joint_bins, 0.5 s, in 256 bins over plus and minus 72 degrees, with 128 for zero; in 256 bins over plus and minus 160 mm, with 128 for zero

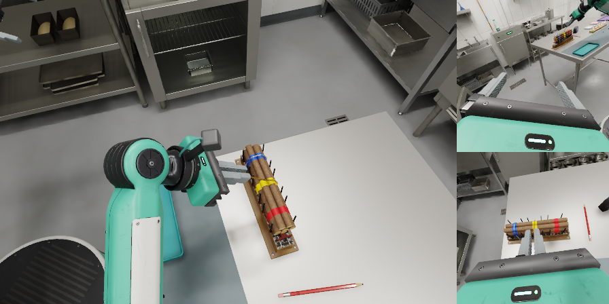R joints -39 76 66 122 -131 94 56, 447 -657 1030, 52 -56 -65, -73 -68 0, 7. L joints 52 5 -8 98 77 -88 127, 648 28 1076, 20 -95 -25, -91 -8 -41, 110. Torso joints 499. Camera 199 -746 1518, 49 22 -84, 38 -93 -3

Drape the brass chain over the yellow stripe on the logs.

122 117 116 137 115 118 136 0 128 128 128 128 128 128 128 255 128
